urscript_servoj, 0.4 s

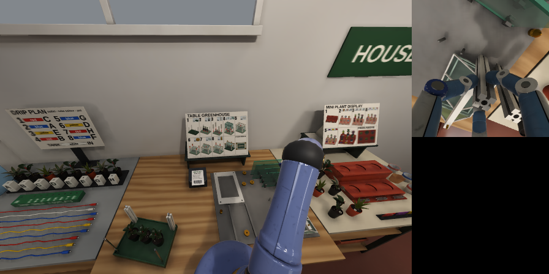R joints 32 45 -19 86 17 52 34, 439 -371 116, 0 0 -100, 0 -100 0, 14, tips 0 -11 145, 16 7 146, -14 6 146. Torso joints 585. Base. Camera 27 142 805, 81 -8 -58, -9 -100 0
servoj([0.5536, 0.7793, -0.3303, 1.5057, 0.2943, 0.9042, 0.5933])
rq_move(230)
set_thumb([0.000, -0.011, 0.145])
set_index([0.016, 0.007, 0.146])
set_middle([-0.014, 0.006, 0.146])
set_torso([0.585])
set_base([0.000, 0.000, 0.0000])

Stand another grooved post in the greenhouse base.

servoj([0.5407, 0.7049, -0.3531, 1.4702, 0.2677, 1.0127, 0.6126])
rq_move(255)
set_thumb([0.000, -0.002, 0.140])
set_index([-0.002, 0.000, 0.137])
set_middle([0.005, -0.001, 0.137])
